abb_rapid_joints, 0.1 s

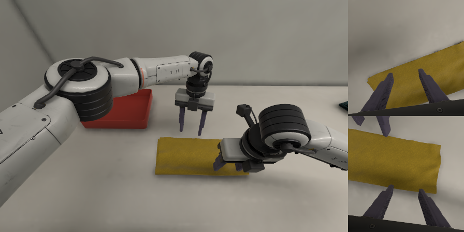R joints 54 48 -58 137 -115 105 77, 350 -172 874, 19 3 -98, 0 -100 -3, 63. L joints 93 -13 -107 42 -69 87 37, 504 -67 871, -14 3 -99, -27 -96 1, 63. Torso joints 332. Base. Head 0 45. Camera 151 0 1304, 71 0 -71, 0 -100 0
T_ROB_R: MoveAbsJ [53.9,47.6,-58.4,137.1,-114.8,105.2,77.5], vmax, fine, tool0;
T_ROB_R: g_MoveTo 62.5;
T_ROB_L: MoveAbsJ [93.4,-12.9,-106.6,42.0,-69.0,87.1,37.2], vmax, fine, tool0;
T_ROB_L: g_MoveTo 63.0;
Set_torso [332.4];
Set_base [0.0,0.0,0.0];
Set_head [0.1,45.1];

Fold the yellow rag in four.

T_ROB_R: MoveAbsJ [58.4,43.2,-65.8,135.8,-116.7,105.2,82.0], vmax, fine, tool0;
T_ROB_L: MoveAbsJ [92.8,-13.9,-107.2,41.7,-68.7,85.6,46.2], vmax, fine, tool0;
Set_base [-0.2,0.0,0.0];
Set_head [0.0,45.0];
